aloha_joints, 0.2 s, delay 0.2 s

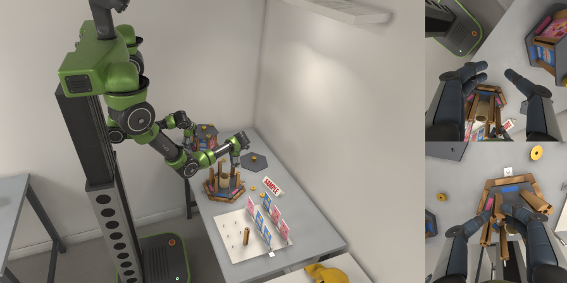R joints -25 24 67 39 -77 109, 556 78 985, -2 2 -100, 3 -100 -2, 14, tips 0 -16 145, 12 16 146, -12 17 145. L joints 0 -27 127 -27 -70 -137, 345 268 1013, 0 0 -100, 76 65 0, 29, tips 0 24 145, 12 -23 147, -12 -23 147. Torso joints 822. Base. Camera 151 -1021 2020, 20 77 -60, 97 -24 1
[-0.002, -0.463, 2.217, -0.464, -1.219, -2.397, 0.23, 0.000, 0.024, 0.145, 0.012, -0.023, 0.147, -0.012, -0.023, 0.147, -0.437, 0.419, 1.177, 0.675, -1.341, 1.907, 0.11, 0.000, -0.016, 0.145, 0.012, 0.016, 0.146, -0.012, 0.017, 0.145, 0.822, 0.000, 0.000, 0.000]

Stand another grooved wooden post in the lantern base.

[-0.001, -0.462, 2.215, -0.463, -1.220, -2.398, 0.23, 0.000, 0.023, 0.145, 0.012, -0.023, 0.147, -0.012, -0.023, 0.147, -0.436, 0.426, 1.134, 0.681, -1.311, 1.883, 0.00, 0.000, 0.003, 0.137, 0.012, -0.001, 0.139, -0.012, 0.000, 0.139, 0.822, 0.000, 0.000, 0.000]
